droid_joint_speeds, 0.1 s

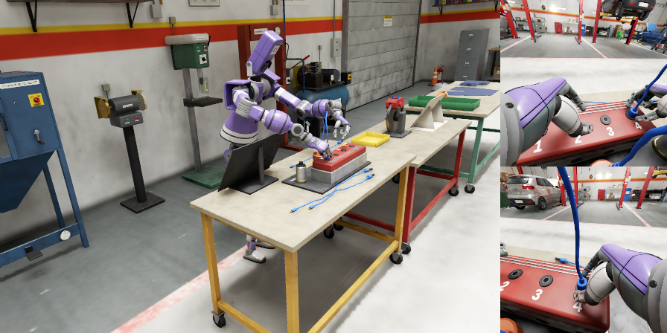R joints 107 61 -115 83 78 -16 64, 609 -302 147, 19 52 -83, 95 -33 1, 20, tips 15 22 124, 15 71 126, 6 44 69, -10 39 63. L joints 75 -2 -38 58 47 -58 33, 632 -131 201, -13 -59 -79, -98 21 0, 16, tips 15 -25 125, 15 -68 125, 7 -43 74, -10 -40 66. Torso joints 490. Base. Camera 1108 -2071 791, -45 82 -35, 89 46 -7

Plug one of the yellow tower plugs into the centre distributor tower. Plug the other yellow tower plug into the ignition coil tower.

[0.00, 0.00, 0.00, 0.00, 0.00, 0.00, 0.00, 0.78, 0.000, 0.000, 0.000, 0.000, 0.000, 0.000, 0.000, 0.000, 0.000, 0.000, 0.008, 0.013, 0.00, 0.00, 0.00, 0.00, 0.00, 0.00, 0.00, 0.83, 0.000, 0.000, 0.000, 0.000, 0.000, 0.000, 0.000, 0.000, 0.000, 0.000, 0.000, 0.000, 0.000, 0.000, 0.000, 0.00]
